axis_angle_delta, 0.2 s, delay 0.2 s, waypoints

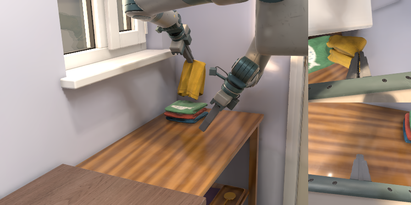R 342 -77 855, 56 0 -83, 0 -100 0, 0. L 540 -422 1038, 0 -71 -71, 0 -71 71, 4. Base. Camera -99 1024 1285, 48 -83 -27, -87 -49 -5

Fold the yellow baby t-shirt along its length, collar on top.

right position: 0.0 0.0 0.0; rotation: -0.71 0.69 0.12 0.4
left position: -0.4 2.3 0.1; rotation: 0.99 -0.12 0.11 0.2; gripper: 0.6
base: 0.0 0.0 0.0
